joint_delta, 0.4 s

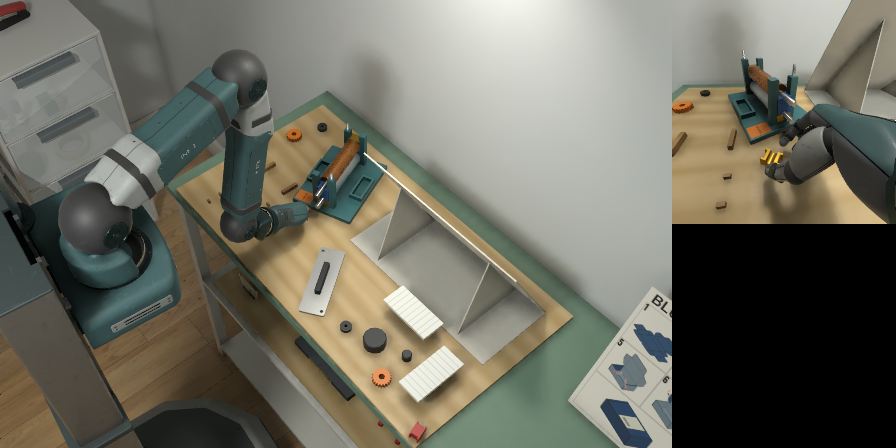R joints -14 71 124 -66 51, 483 145 40, 24 54 -80, 91 -41 0, 19, tips 15 23 125, 15 71 125, 7 43 74. Torso joints 855. Base. Camera -48 -895 1467, 33 52 -78, 83 -56 -2

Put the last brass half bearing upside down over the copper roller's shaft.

R500520484497499499t499500500i500500500m500500500 B500500500
